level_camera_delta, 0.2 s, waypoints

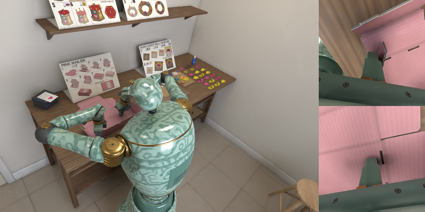R -153 1003 1064, -21 98 -2, 69 16 71, 0. L -253 973 834, -4 100 4, -14 -5 99, 0. Base. Camera 1819, 9 64 77, 99 -13 0

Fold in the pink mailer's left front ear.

R500507500500500500500 L503497529500528501501
